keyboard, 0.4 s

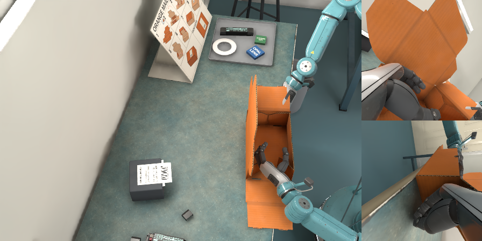R 269 1297 984, -63 76 16, -19 4 -98, 0, tips 14 43 124, 21 51 124, 4 50 125. L 259 1230 773, 25 9 96, 95 14 -26, 50, tips 21 -15 125, 21 -79 125, 5 -80 125. Base. Camera 2114, -4 80 59, 100 5 0

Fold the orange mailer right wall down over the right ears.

R> f3 s1 z10 thumb -1 -15 1 index 1 11 1 middle 0 10 1 L> x1
